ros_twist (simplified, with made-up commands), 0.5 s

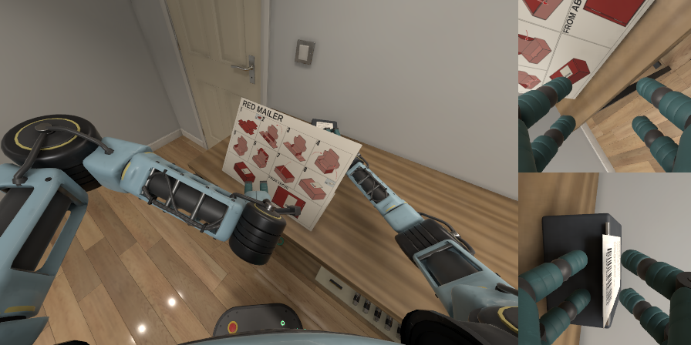R 751 -344 895, 98 1 -20, 20 -6 98, 25, tips 19 -21 131, 19 21 131, -19 20 131, -19 -21 131. L 390 -16 959, 69 -2 -72, -72 2 -69, 50, tips 19 33 131, 19 -34 132, -19 -33 132, -19 32 132. Base. Head -4 48. Camera 133 -6 1365, 66 -4 -75, -7 -100 0

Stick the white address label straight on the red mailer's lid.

right_twist: {linear: {x: 0.001, y: 0.001, z: -0.001}, angular: {x: 0.00, y: 0.00, z: 0.00}}
right_gripper: {position: 0.016}
right_thumb: {thumb_x: 0.000, thumb_y: 0.008, thumb_z: 0.000}
right_index: {index_x: 0.000, index_y: -0.011, index_z: 0.000}
right_middle: {middle_x: 0.000, middle_y: -0.009, middle_z: 0.000}
right_ring: {ring_x: 0.000, ring_y: 0.011, ring_z: 0.000}
left_twist: {linear: {x: 0.000, y: 0.000, z: 0.000}, angular: {x: 0.00, y: 0.00, z: 0.00}}
left_gripper: {position: 0.050}
left_thumb: {thumb_x: 0.000, thumb_y: 0.000, thumb_z: 0.000}
left_index: {index_x: 0.000, index_y: 0.000, index_z: 0.000}
left_middle: {middle_x: 0.000, middle_y: 0.000, middle_z: 0.000}
left_ring: {ring_x: 0.000, ring_y: 0.000, ring_z: 0.000}
cmd_vel: {linear: {x: 0.000, y: 0.000}, angular: {z: 0.000}}
head: {pan: 0.00, tilt: 0.00}
